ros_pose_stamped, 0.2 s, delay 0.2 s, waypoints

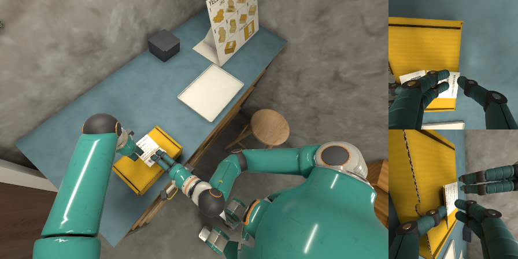R 506 52 950, 92 -5 -40, 40 -2 92, 13, tips 0 -20 146, 12 10 147, -12 10 147. L 597 84 953, 8 -15 -99, 100 -4 8, 12, tips 0 15 146, 12 -14 147, -12 -14 147. Base. Camera 355 146 1552, 19 -39 -90, -78 -62 11
right_pose: {position: {x: 0.5062, y: 0.0524, z: 0.9498}, orientation: {x: 0.606, y: 0.576, z: 0.377, w: 0.398}}
right_gripper: {position: 0.0131}
right_thumb: {thumb_x: 0.0000, thumb_y: -0.0198, thumb_z: 0.1458}
right_index: {index_x: 0.0115, index_y: 0.0104, index_z: 0.1467}
right_middle: {middle_x: -0.0115, middle_y: 0.0104, middle_z: 0.1468}
left_pose: {position: {x: 0.5973, y: 0.0840, z: 0.9532}, orientation: {x: 0.720, y: 0.689, z: -0.023, w: 0.081}}
left_gripper: {position: 0.0123}
left_thumb: {thumb_x: 0.0000, thumb_y: 0.0152, thumb_z: 0.1455}
left_index: {index_x: 0.0115, index_y: -0.0144, index_z: 0.1468}
left_middle: {middle_x: -0.0115, middle_y: -0.0141, middle_z: 0.1469}
base: {forward: 0.0000, left: 0.0000, turn_left: 0.000}

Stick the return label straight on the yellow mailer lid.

right_pose: {position: {x: 0.5074, y: 0.0532, z: 0.9460}, orientation: {x: 0.626, y: 0.595, z: 0.346, w: 0.365}}
right_gripper: {position: 0.0093}
right_thumb: {thumb_x: 0.0000, thumb_y: -0.0206, thumb_z: 0.1459}
right_index: {index_x: 0.0115, index_y: 0.0054, index_z: 0.1467}
right_middle: {middle_x: -0.0115, middle_y: 0.0054, middle_z: 0.1468}
left_pose: {position: {x: 0.5935, y: 0.1098, z: 0.9512}, orientation: {x: 0.723, y: 0.686, z: -0.025, w: 0.081}}
left_gripper: {position: 0.0129}
left_thumb: {thumb_x: 0.0000, thumb_y: 0.0154, thumb_z: 0.1460}
left_index: {index_x: 0.0115, index_y: -0.0158, index_z: 0.1476}
left_middle: {middle_x: -0.0115, middle_y: -0.0144, middle_z: 0.1471}
